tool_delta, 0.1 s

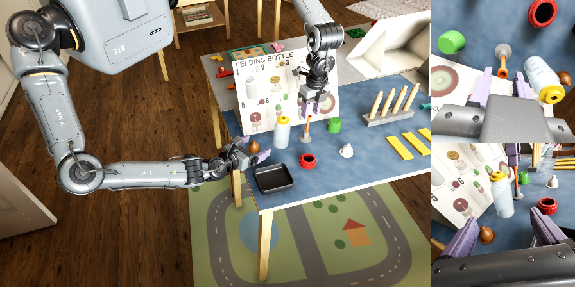R 75 722 677, 70 26 66, 68 0 -73, 86. L 282 693 799, 0 100 1, -92 0 -40, 38. Base. Camera 1592, -7 72 70, 100 9 0

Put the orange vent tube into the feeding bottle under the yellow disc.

R500500500 L499500512 B500500500
